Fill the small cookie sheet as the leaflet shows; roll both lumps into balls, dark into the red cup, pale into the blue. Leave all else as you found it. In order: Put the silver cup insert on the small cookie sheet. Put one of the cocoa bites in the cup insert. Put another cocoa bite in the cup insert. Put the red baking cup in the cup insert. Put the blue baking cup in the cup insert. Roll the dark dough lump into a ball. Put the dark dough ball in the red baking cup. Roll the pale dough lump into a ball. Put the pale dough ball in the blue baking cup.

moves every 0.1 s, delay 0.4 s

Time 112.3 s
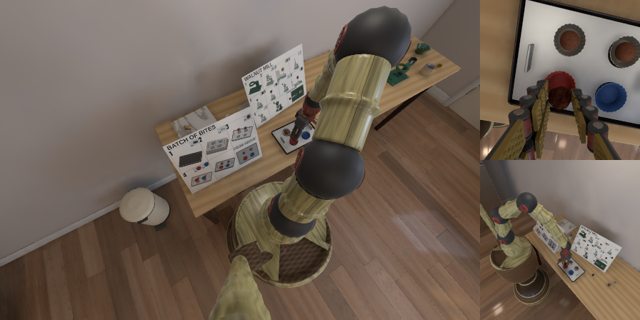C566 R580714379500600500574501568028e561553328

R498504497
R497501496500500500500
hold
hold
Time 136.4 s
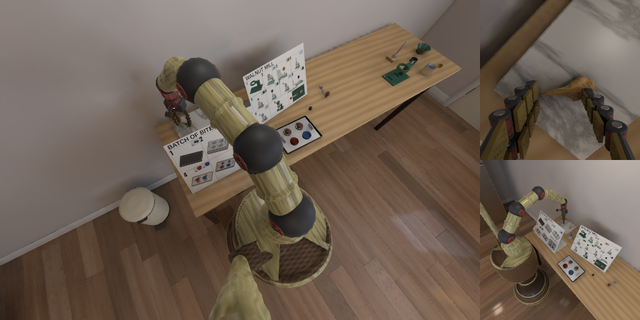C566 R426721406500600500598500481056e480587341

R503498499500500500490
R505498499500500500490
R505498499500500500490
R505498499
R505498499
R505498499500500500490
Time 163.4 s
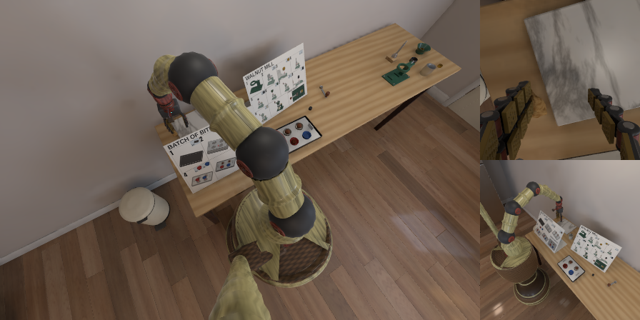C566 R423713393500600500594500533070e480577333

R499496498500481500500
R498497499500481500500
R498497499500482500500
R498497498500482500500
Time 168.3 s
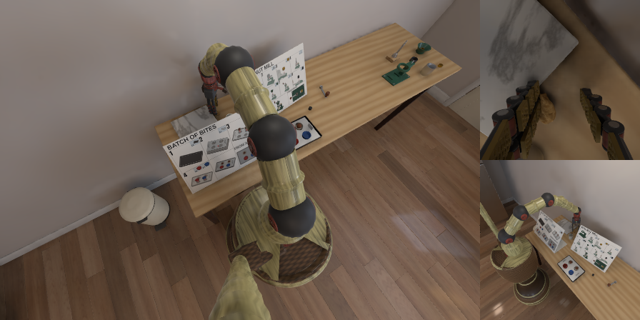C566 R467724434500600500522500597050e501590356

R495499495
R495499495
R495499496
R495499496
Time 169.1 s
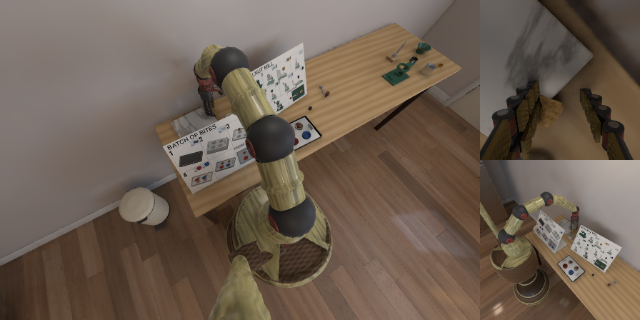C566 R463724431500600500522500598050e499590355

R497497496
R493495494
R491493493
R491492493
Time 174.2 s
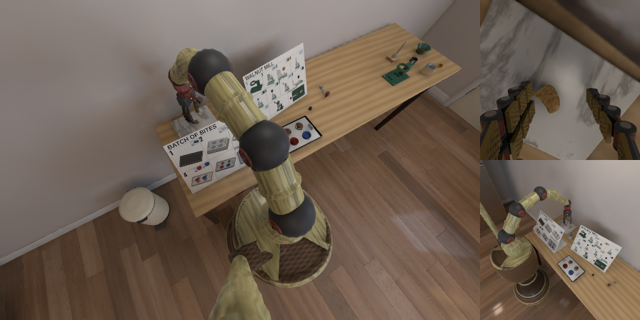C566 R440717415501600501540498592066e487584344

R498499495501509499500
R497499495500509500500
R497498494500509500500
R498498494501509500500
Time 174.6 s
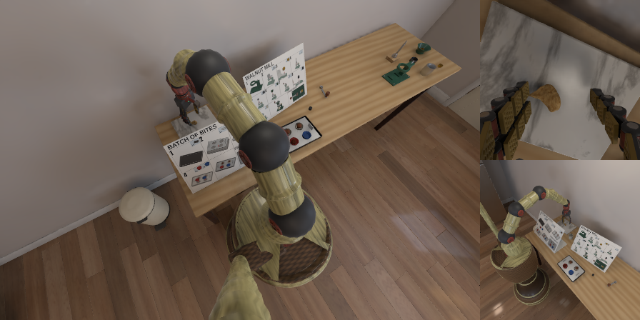C566 R438718413502600503554496584075e486583343

R498499494501510500500
R498499494501510500500
R498499495501509499500
R497499495501509499500
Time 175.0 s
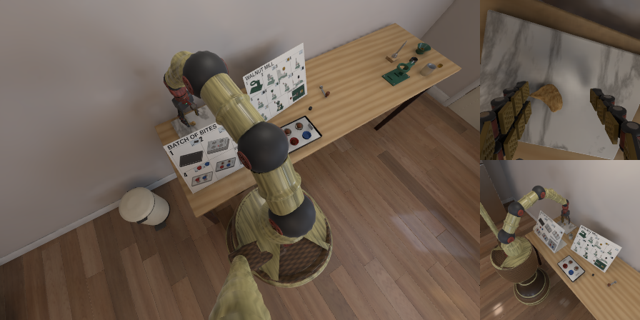C566 R437718411504600503565495576075e485583342

R497499494500509500500
R497499494501509500500
R497499494501509500500
R495501492501508500500
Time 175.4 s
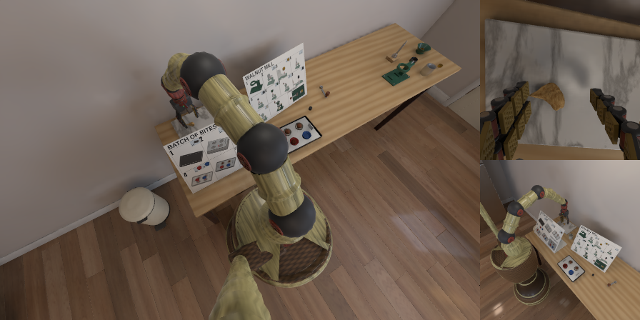C566 R435718409505600504575493566075e483583340

R492502491500507500500
R490504491500504500500
R489504492500502500500
R489504491
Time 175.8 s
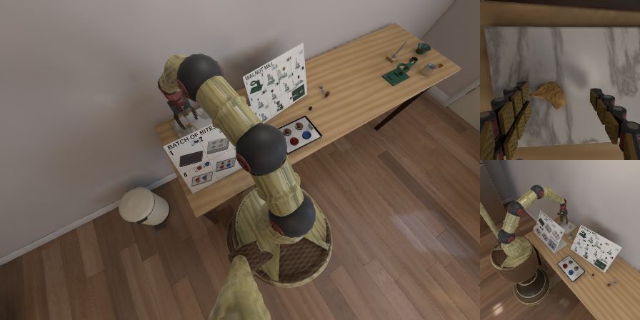C566 R434719407507600504582492557075e482583339

R490504491
R494502494
hold
hold
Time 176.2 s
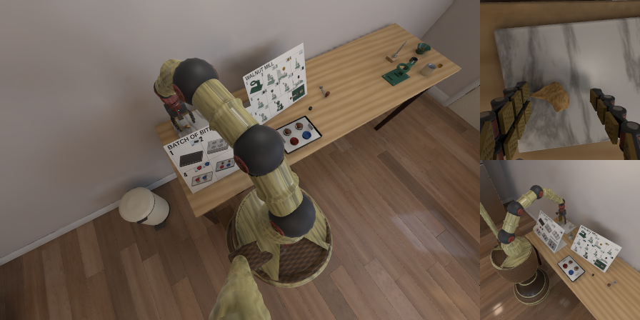C566 R429721403507600504587492549075e479585338

hold
R500500499
R498502498
R498502497
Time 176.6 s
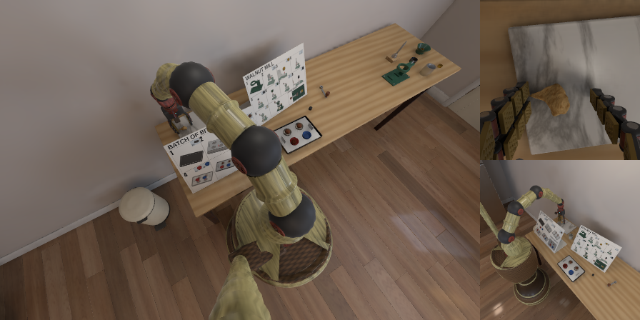C566 R426723401508600504587491549075e477586337

R498501498
R499500498
R499500498
R498501497
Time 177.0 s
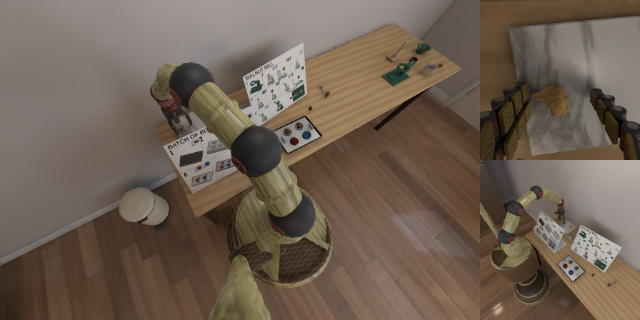C566 R425723401507600504587492549075e476587337

R498501497
R499501497
R499501498
R499501498
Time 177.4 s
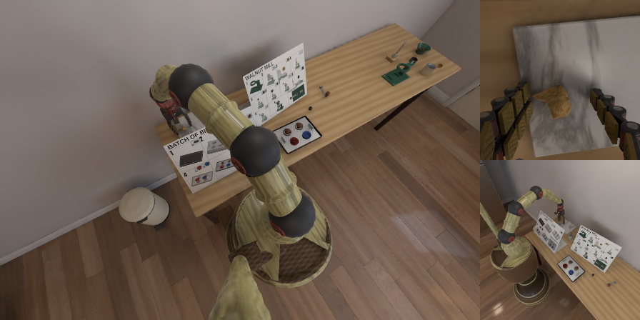C566 R424724400507600504587492549075e475588337

R499501498
R500502498
R500502498
R501502499
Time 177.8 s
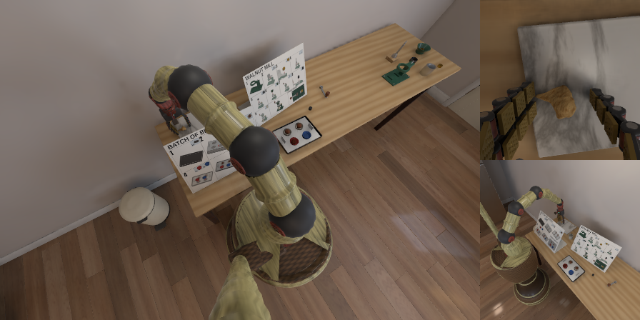C566 R423725399507600504587492549074e475588337

R503502500
R505502501
R505502501
R504501500
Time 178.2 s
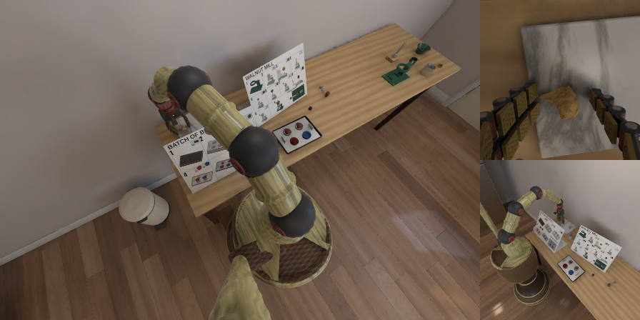C566 R422725399507600504587492549074e474589337

R503500500501500499500
R503499500
R502498499
R502497499
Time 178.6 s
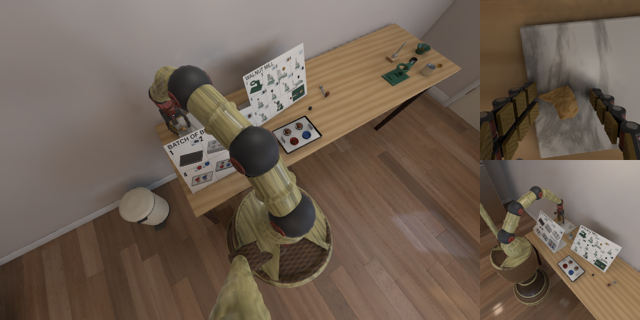C566 R423725400506600504587493549074e475589338

R501496499
R501495499
R500494498
R499493498
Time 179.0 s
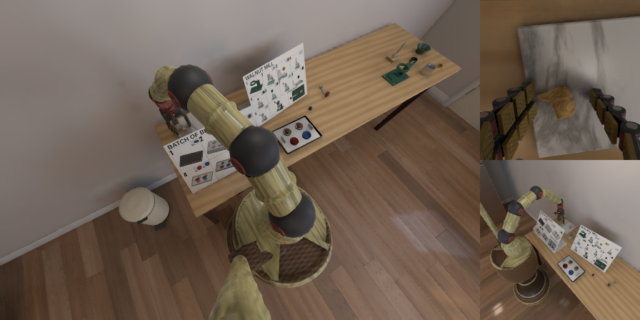C566 R423724400507600504587492549074e475588337

R498492497
R498491497
R498491497
hold
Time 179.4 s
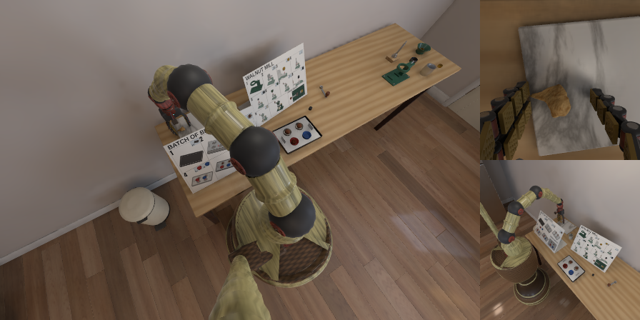C566 R423723399507600504587491549075e475587336

hold
hold
R501498500
hold
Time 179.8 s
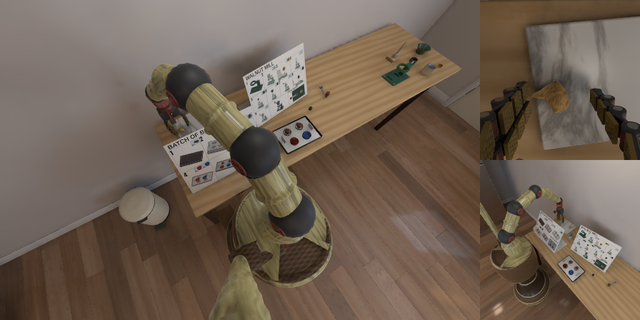C566 R422721398507600505587491549075e475586335

R503501501
R505505502
R506507502
R505505502
R503503500
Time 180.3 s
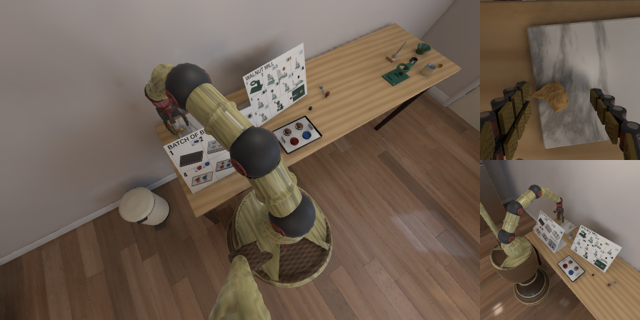C566 R422720398508600504587491549075e475586335

R502503499
R501503499
R502503499
hold
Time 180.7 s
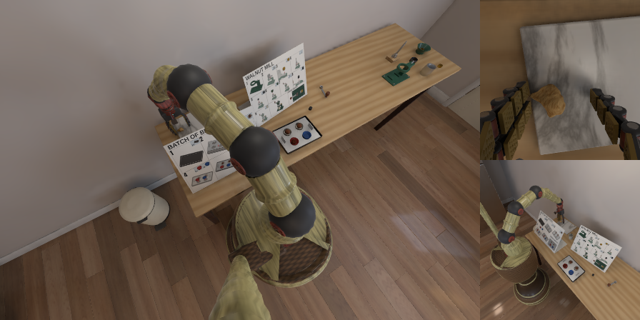C566 R423723399507600504587491549075e475587336

R502503500
hold
hold
R502498499
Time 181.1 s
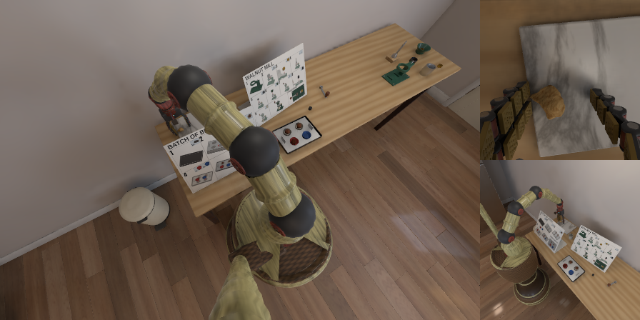C566 R423724400507600504587492549075e475588337

R503493499500500499497
R503489500499500501500
R503486500499500504490
R502486499498500505500
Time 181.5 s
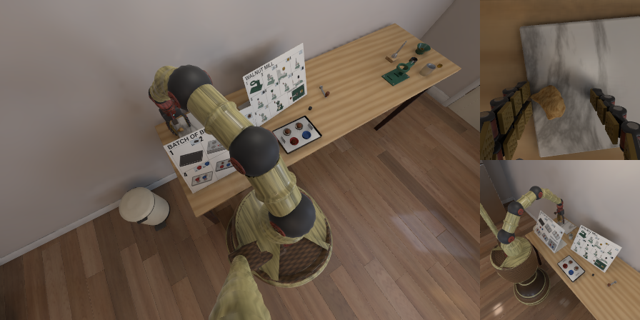C566 R423724400507600504587492549075e475588337

R500487498497500505480
R498490498
R496492497499500501481
R496495496
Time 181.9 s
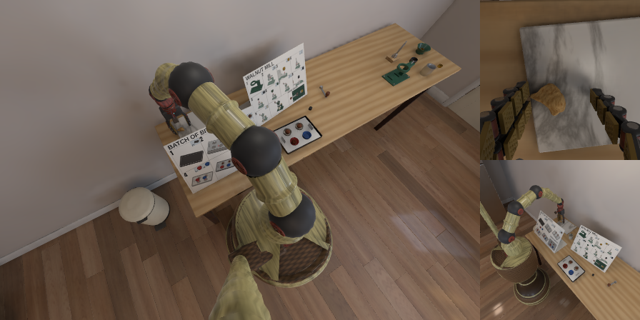C566 R424721399504600503587495550075e477585336

R496496496500500500482
R497497496
R497498496500500501485
R497499496
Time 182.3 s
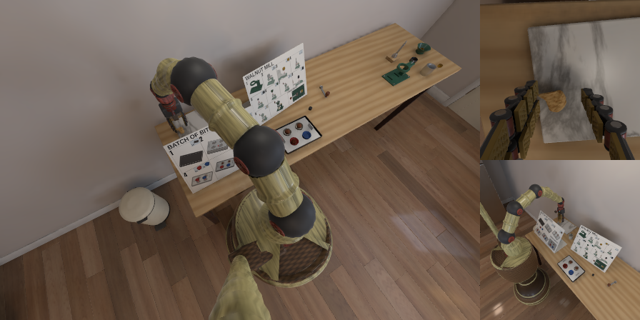C566 R422718398500600500587500550051e478583336

R497499496500500500489
R497499496
R497499496
hold
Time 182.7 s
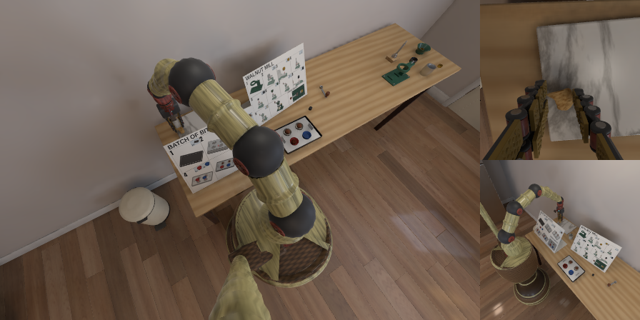C566 R420717397500600500587500550029e478583335

R500497499
hold
hold
hold
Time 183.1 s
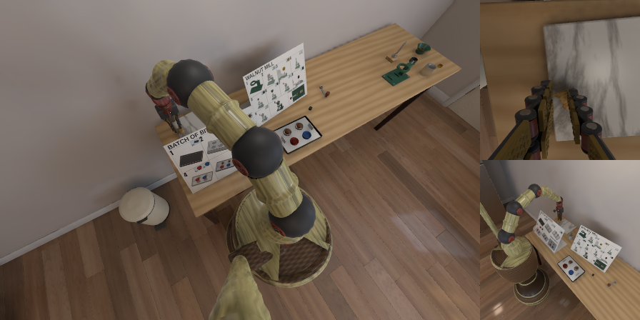C566 R419718396500600500587500550018e477583335

R503500497
R504501496
R503502496
R501502498
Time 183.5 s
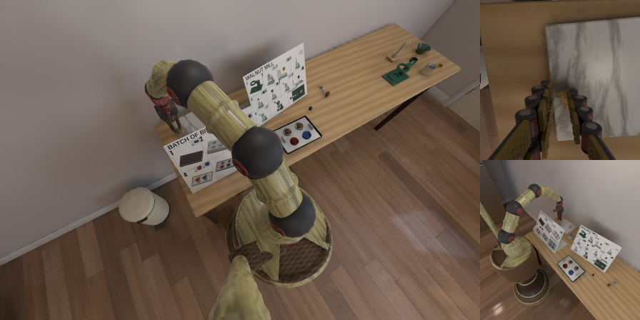C566 R418717396500600500587500550018e476583335

R501504499
R501504500500500500511
hold
R501499499500500500522
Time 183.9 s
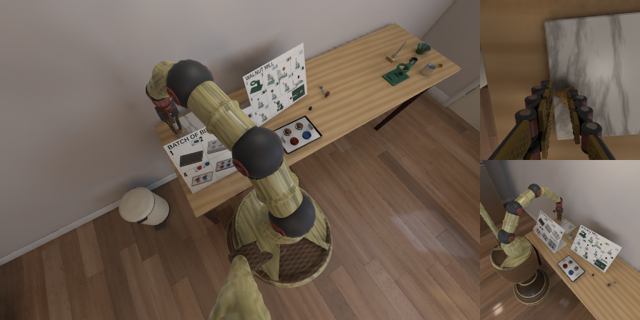C566 R419718395500600500587500550018e477583334

R499498497
R496498496500500501533
R495497496
R496497496500500500535
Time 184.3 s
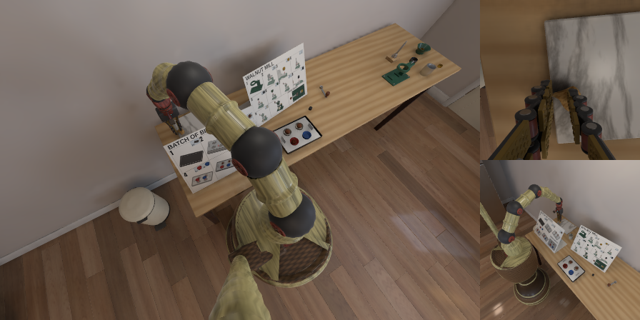C566 R419720395500600500587500550018e476584335

R496498496
R496499496500500500529
R496499497
R495498497500500500522
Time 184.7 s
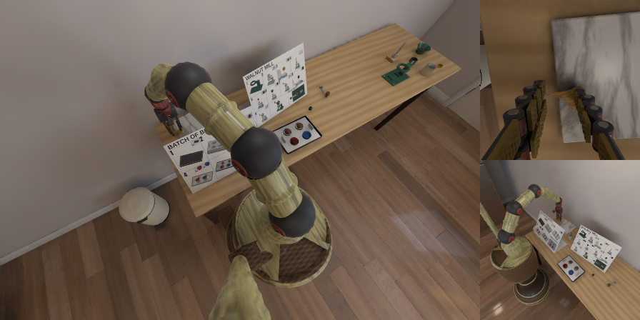C566 R416720393500600500587500550039e475584334

R495499496
R496500496
R497500496
R497499497500500501500
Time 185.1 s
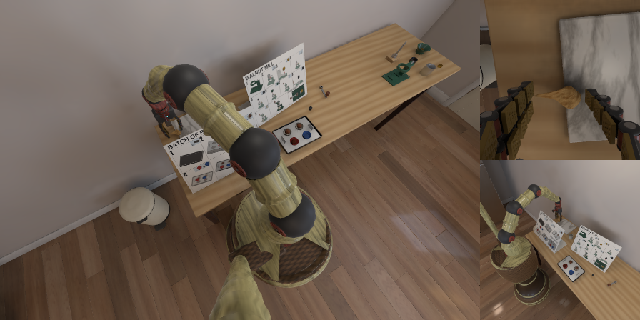C566 R414720392500600500587500550075e474585333

hold
hold
hold
R500493501501500498491
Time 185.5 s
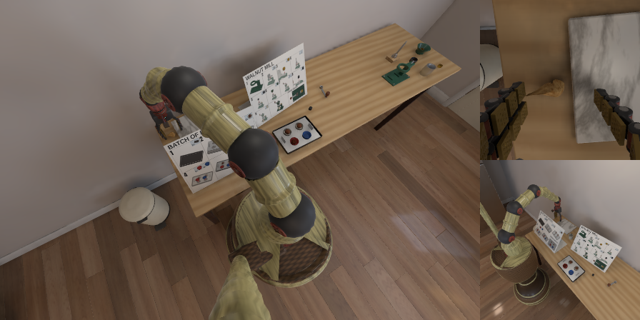C566 R412721391500600500587500550084e473586333

R500487501503500496500
R500485502503500495500
R503488502503500495500
R507497505
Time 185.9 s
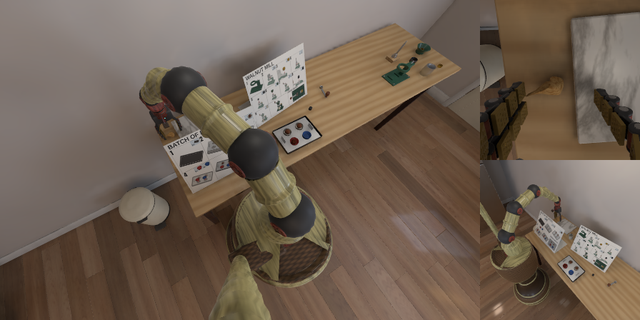C566 R412721390500600500587500550084e472586333

R511504507
R513508507
R513508507
R512508506
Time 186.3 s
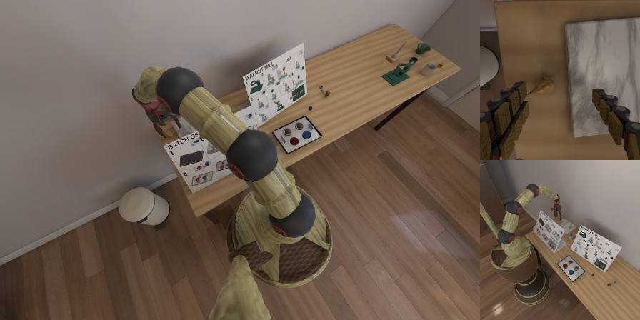C566 R412716392507600504586492550077e471585331

R512507505
R511506505
R510504505
R509503505
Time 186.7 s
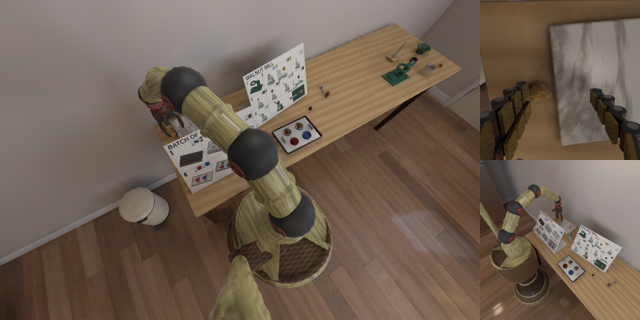C566 R416720395507600504587492549075e472586333

R509504504
R507505502
R505505501
R504503501
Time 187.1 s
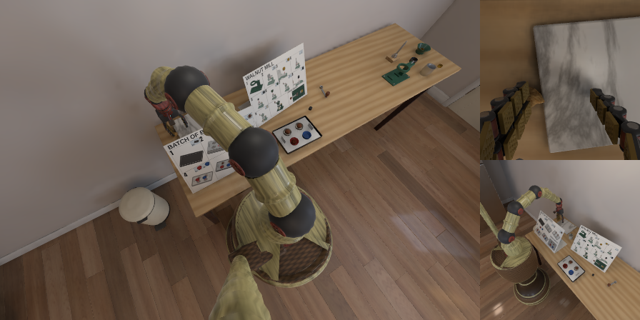C566 R420723397507600504586492550075e474587335

R504501501
R505500501
R506500502
hold
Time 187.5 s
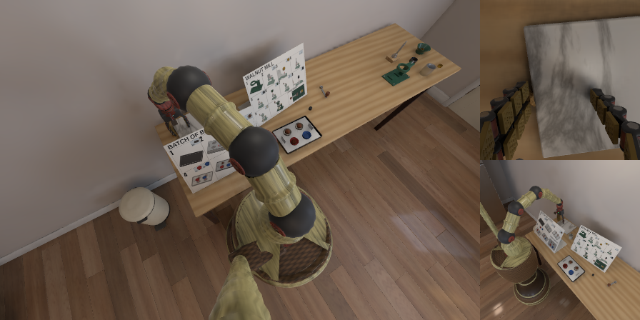C566 R422725399507600504587492549076e474588337

hold
hold
hold
R504499500
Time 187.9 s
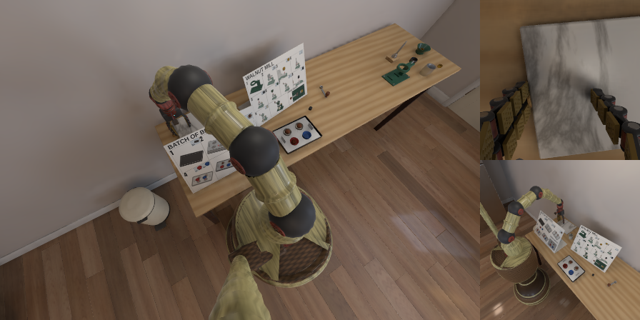C566 R423725400506600504587493550076e475588337

R504498500
hold
R504497500
R503496500
R503495500
hold
R502495500
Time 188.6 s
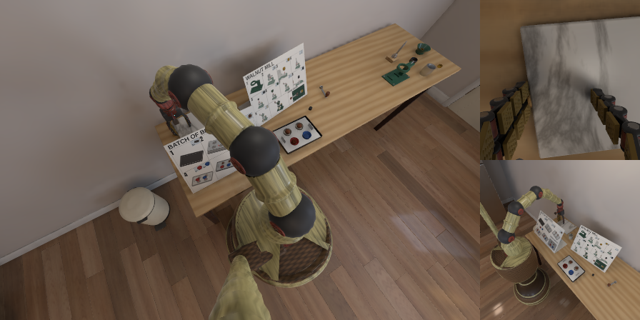C566 R423725399506600504586493550076e476588337

R502494500
R502493501
R503492501
R503491501
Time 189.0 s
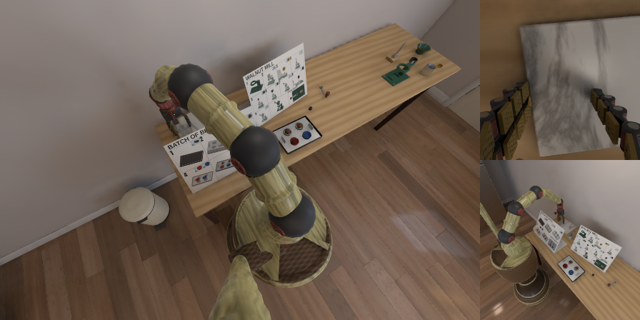C566 R424724399507600504587492549076e476587337

R504489502
R505489502
R504492501
hold
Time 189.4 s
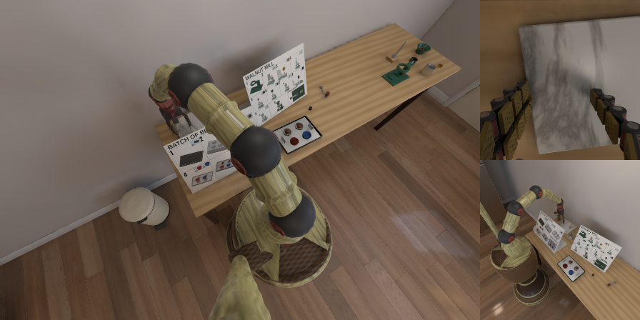C566 R424723399507600504587492549075e476586336

hold
hold
R503493500499500502500
R505487501498500504500
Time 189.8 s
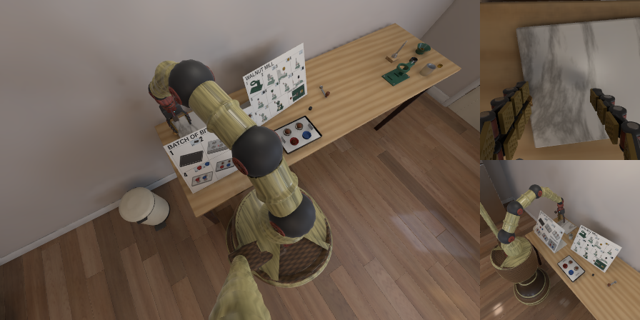C566 R425719400507600504586492550075e477584336

R507484503497500505500
R508486504497500505500
R512490507
R516494509
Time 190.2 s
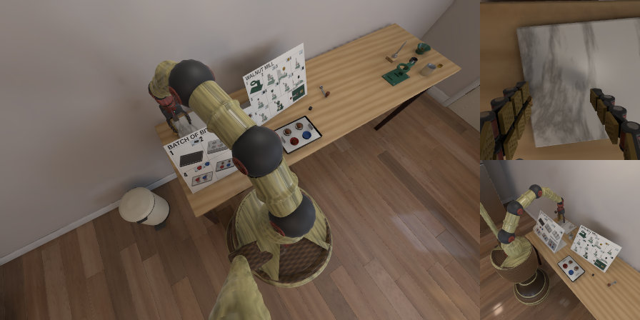C566 R425719400507600504586492550075e478584336

R518497510
R519497510
R519496510
R516496509
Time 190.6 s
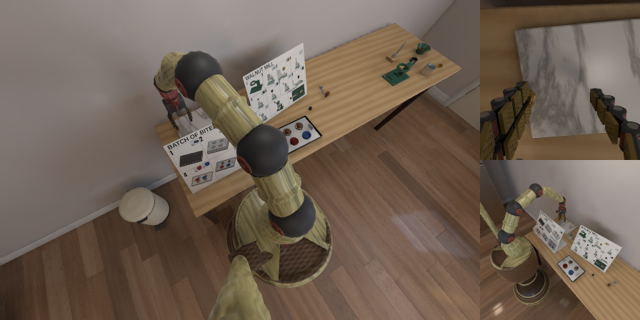C566 R428714403500600500587500550075e482580337

R510497506
hold
R501498499
hold
